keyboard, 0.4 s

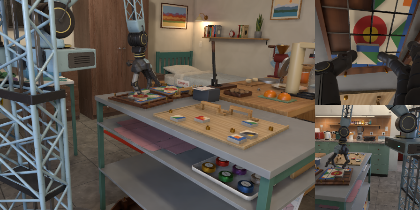R -72 293 1448, 11 98 14, 63 -18 76, 45, tips 0 -35 175, 30 95 176, 0 33 178, -30 103 173. Camera 373, 1 26 97, 100 -3 0

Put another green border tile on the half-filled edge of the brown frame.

> a68 f9 w46 i1 e1 l1 x15
